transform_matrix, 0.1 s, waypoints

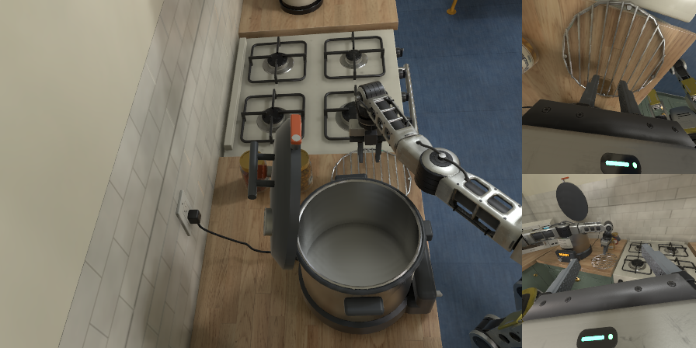R 427 -333 365, 41 91 -7, 91 -40 12, 110. L 586 158 89, -17 18 -97, -71 -71 0, 35. Camera 33 830 1235, 52 -29 -80, -65 -75 -14
right matrix: -0.081 0.910 0.406 0.427 0.112 -0.397 0.911 -0.333 0.990 0.119 -0.070 0.365; gripper: 0.110
left matrix: 0.687 -0.707 -0.171 0.586 -0.684 -0.708 0.175 0.158 -0.245 -0.003 -0.970 0.089; gripper: 0.035

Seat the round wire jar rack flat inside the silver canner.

left matrix: 0.686 -0.707 -0.171 0.583 -0.685 -0.707 0.176 0.154 -0.245 -0.003 -0.969 0.063
